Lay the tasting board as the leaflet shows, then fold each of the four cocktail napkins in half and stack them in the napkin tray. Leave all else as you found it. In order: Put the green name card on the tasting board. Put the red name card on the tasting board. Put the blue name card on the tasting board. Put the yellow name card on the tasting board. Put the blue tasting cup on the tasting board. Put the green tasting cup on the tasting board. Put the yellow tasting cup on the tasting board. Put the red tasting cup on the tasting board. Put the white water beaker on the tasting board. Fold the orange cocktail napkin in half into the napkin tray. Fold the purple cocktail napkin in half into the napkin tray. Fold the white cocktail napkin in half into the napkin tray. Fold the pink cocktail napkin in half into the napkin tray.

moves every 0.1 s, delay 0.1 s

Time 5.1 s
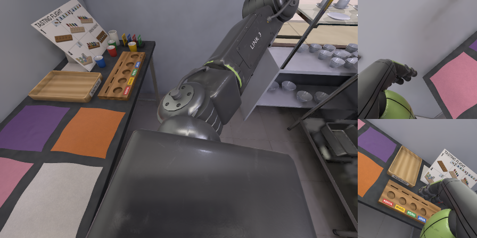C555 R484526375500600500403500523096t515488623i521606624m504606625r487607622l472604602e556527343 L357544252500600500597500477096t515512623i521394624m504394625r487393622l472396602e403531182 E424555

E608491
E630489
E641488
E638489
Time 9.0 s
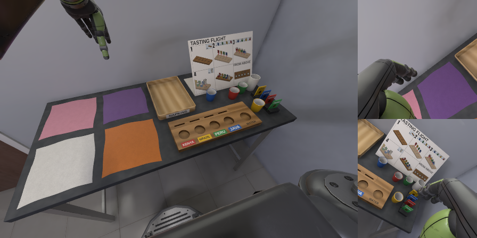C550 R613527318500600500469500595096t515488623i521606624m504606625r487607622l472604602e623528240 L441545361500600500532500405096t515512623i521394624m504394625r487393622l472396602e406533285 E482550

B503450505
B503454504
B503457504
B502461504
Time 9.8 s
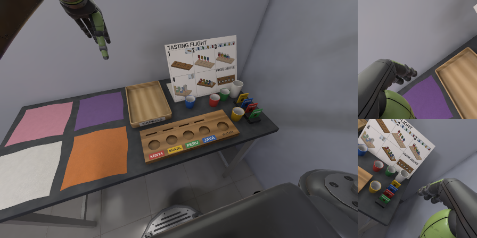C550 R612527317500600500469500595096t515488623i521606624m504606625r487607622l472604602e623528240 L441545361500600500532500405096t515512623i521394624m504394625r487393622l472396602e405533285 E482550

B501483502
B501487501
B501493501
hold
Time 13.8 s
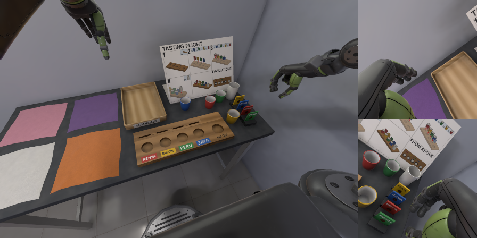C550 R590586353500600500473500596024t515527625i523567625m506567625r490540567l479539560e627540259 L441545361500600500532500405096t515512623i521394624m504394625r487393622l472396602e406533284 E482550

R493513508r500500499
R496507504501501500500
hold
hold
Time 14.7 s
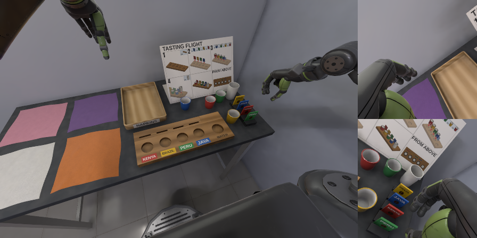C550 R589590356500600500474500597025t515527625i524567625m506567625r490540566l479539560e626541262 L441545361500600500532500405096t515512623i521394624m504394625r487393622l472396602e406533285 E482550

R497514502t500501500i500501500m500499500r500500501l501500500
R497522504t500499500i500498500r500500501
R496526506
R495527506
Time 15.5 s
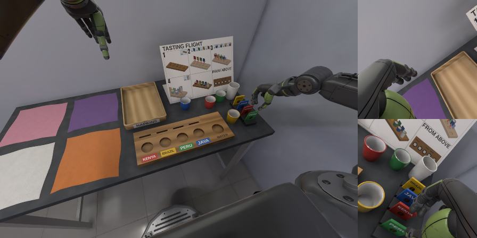C550 R586611360500600500474500597022t515528624i523565625m506566625r490540566l479539560e625545270 L441545361500600500532500405096t515512623i521394624m504394625r487393622l472396602e406533284 E482550

R498509501
R499504500
hold
hold
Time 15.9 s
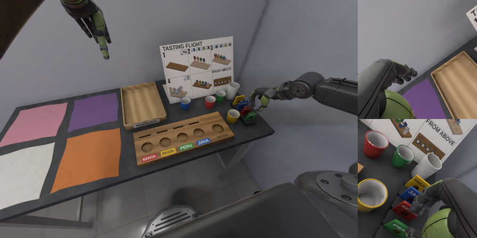C550 R586614361500600500474500597022t515528624i523565625m506566625r490540566l479539560e625546271 L441545361500600500532500405096t515512623i521394624m504394625r487393622l472396602e406533284 E482550

hold
hold
hold
R499497498
R499496498
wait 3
R499502498
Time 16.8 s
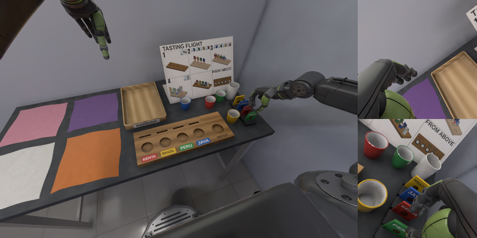C550 R586613361500600500475500597022t515528624i523565625m506566625r490540566l479539560e625546271 L441545361500600500532500405096t515512623i521394624m504394625r487393622l472396602e406533284 E482550

R500505498
R500508497500501500500
R500511497
R500512498
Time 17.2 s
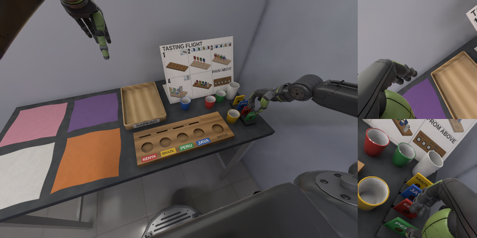C550 R586617360500600500475500597022t515528624i523565625m506566625r490540566l479539560e625546271 L441545361500600500532500405096t515512623i521394624m504394625r487393622l472396602e406533284 E482550

R500511499
R500510499
R500512497
R501514497
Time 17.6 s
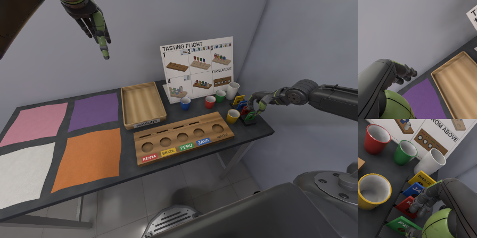C550 R586619362500600503475497597021t515528624i523565625m506564624r490540566l479539560e625547273 L442545361500600500532500405096t515512623i521394624m504394625r487393622l472396602e407533285 E482550

R501515497
Rm501503502
Rm501503503
Rm501504503
hold
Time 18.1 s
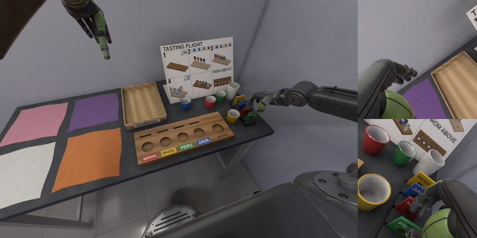C550 R586620362499600505475495597021t515528624i523565625m507563624r490540566l479539560e625547273 L442545361500600500532500405096t515512623i521394624m504394625r487393622l472396602e407533286 E482550

Rt500505500i500496500m500499502
hold
Rt500505500i500496500m500498501
Rt500505500i500496500m500499502
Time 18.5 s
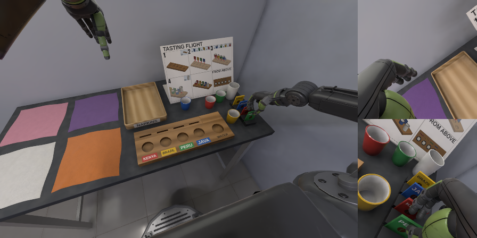C550 R586620362499600505475495597012t515533625i524561625m506557623r490540566l479539560e626547273 L442545361500600500532500405096t515512623i521394624m504394625r487393622l472396602e407533286 E482550

Rt500505500i500496500m500500502
Rt500505500i500496500m500501503
Rt500500499i500496500m500506503
Rt500500499i500496500
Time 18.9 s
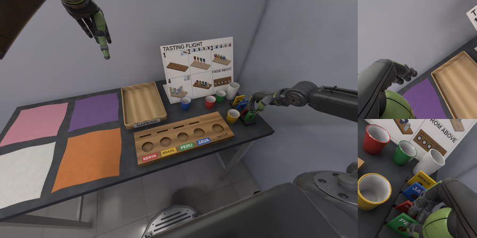C550 R586620362500600504475496597004t515535625i523556625m506553622r490540566l479539560e625547273 L442545361500600500532500405096t515512623i521394624m504394625r487393622l472396602e407533286 E482550

Ri500496500
Ri500496501
Rt501507498i500499499m500504503l500500499
Rt501514496i499497498m500502502r500500497l500500498
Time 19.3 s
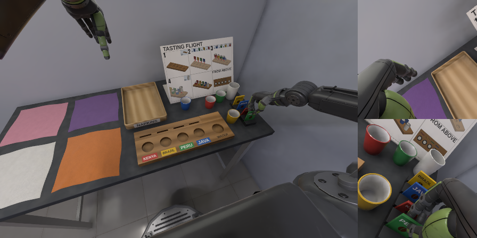C550 R586620362500600504475496597003t515535624i524552626m506553621r490540566l479539559e625547273 L442545361500600500532500405096t515512623i521394624m504394625r487393622l472396602e407533286 E482550

Rt502518494i498495497m500499501l501500497
Rt502517494i498494497r500500497
Rr500500497l501500497
Rr500500497
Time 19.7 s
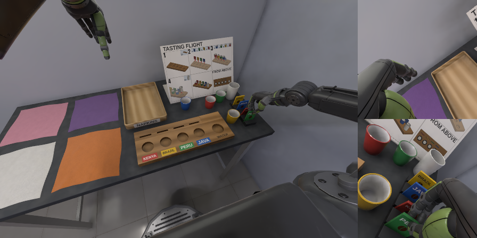C550 R586620362500600504475496597000t515537624i523553625m506552622r490540562l480539556e625547273 L442545361500600500532500405096t515512623i521394624m504394625r487393622l472396602e407533286 E482550

Rm500499500r500500497l500500498
Rr500500497l500500498
hold
Rt501512496i499495498
R500512496t500504499i500498499m500500501r500500501
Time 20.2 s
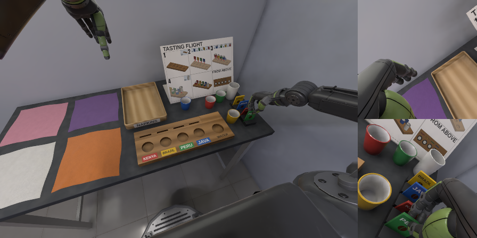C550 R586620362500600504475496597000t515537624i523553625m506553621r490540559l479539553e625547273 L442545361500600500532500405096t515512623i521394624m504394625r487393622l472396602e407533286 E482550

R500510496t500499500i500501500m500501500l500500501
R501507497t500497500i500503500m500504500
R501504497t500497499i500504500
R500500497
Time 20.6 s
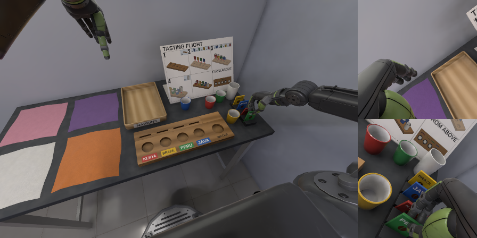C550 R586620361500600502475498597005t515534624i523554624m506553620r490540560l479539554e625547272 L442545361500600500532500405096t515512623i521394624m504394625r487393622l472396602e407533285 E482550

R500497497t500499500m500504502
R500495497m500504502
R500494498
R499494498i500503500m500501501r500500502l500500502
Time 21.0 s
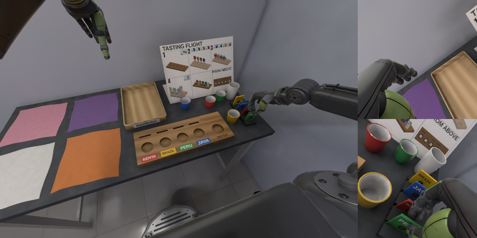C550 R586619360500600500475500597010t515533624i523557625m506557622r490540560l479539554e625546271 L442545361500600500532500405096t515512623i521394624m504394625r487393622l472396602e406533284 E482550

R499495498i500504500m500502502
Ri500504501m500502503r500500502
R499498499t500499500m500503502r500500502l501500502
Rr500500502
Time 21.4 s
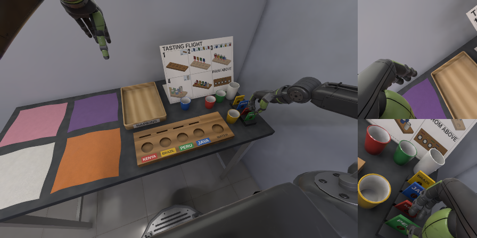C550 R586617360500600500475500597014t515532624i523562625m506561625r491539563l479539557e625546271 L441545361500600500532500405096t515512623i521394624m504394625r487393622l472396602e406533284 E482550

Ri501500500r500500502
Rr499501503l500500502
R500500499t501505499i500497499m500498499r499501501
R500501499t500501501i500499500m501499501r500501502l500500502
R500502498t501504499i499497499m500499499r500501500l500501500
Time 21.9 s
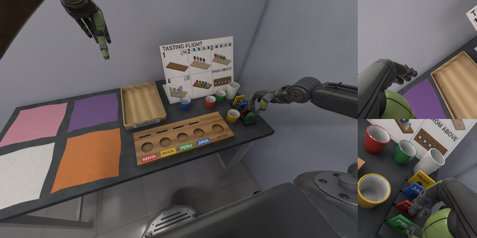C550 R586618360500600500475500597011t515534624i524560625m506560625r490540565l479539559e625546271 L441545361500600500532500405096t515512623i521394624m504394625r487393622l472396602e406533284 E482550

R501503498t501510497i499495498m500496498r500500497l500501498
R501503498t500499500i500501500m500500501r500499500l501500500
R501503497500501499500r500499501l500499501
R501504496t500498501i500502501m500502501
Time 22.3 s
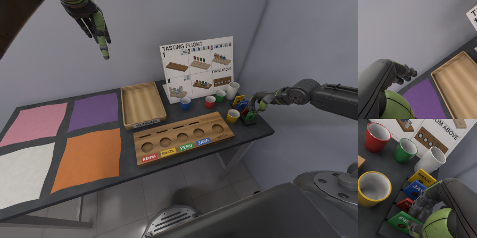C550 R587619360500600501476499597008t515536623i523559625m506558625r490540565l479539559e625546271 L441545361500600500532500405096t515512623i521394624m504394625r487393622l472396602e406533285 E482550

R501506496t500498501i500501501m500503501
R501507496499500500500
R501508496
R500509496t500499500
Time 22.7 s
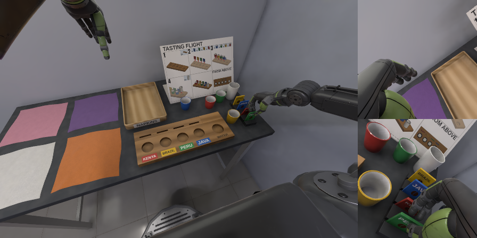C550 R587619360500600502476498597011t515534624i523561626m506559624r490540566l478539560e626546271 L442545361500600500532500405096t515512623i521394624m504394625r487393622l472396602e407533285 E482550

R500510496m500503502
hold
hold
R501508496
R501507496m500504502
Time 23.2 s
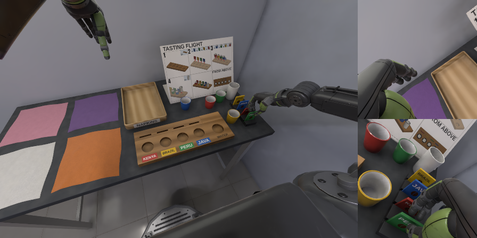C550 R587619360500600503476497597012t515533624i523561626m506560625r490540566l478539560e626545271 L442545361500600500532500405096t515512623i521394624m504394625r487393622l472396602e407533285 E482550

R500506496m500503502
R500504496
R500502497m500503502
R500500497
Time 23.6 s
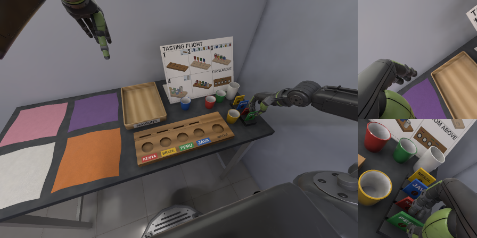C550 R587619359500600502476498597013t515533624i523561626m506562626r490540566l478539560e625545271 L442545361500600500532500405096t515512623i521394624m504394625r487393622l472396602e407533285 E482550

R499500496m500501501
R499500496
R499500495
R499501495m500499500
